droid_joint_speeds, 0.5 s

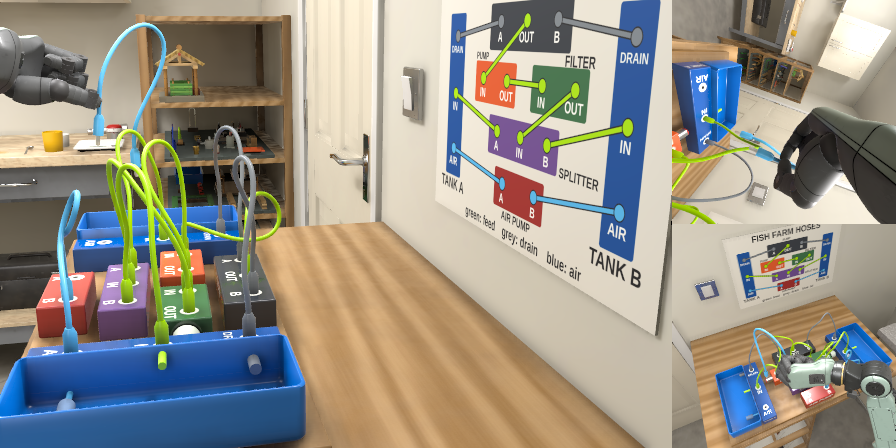R joints -10 4 143 37 -75 -95, 550 208 285, 94 15 -31, -13 99 8, 0, tips 22 47 129, 25 64 132, 8 54 76, -14 52 67. Torso joints 709. Base. Camera 635 -834 371, 22 94 -25, 97 -23 0

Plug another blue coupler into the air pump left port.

[0.71, -0.04, -0.15, 1.22, -0.38, -0.61, 1.00, 0.000, 0.000, 0.000, 0.000, 0.000, 0.000, 0.000, 0.000, 0.000, 0.000, 0.000, 0.000, 0.000, 0.000, 0.000, 0.000]
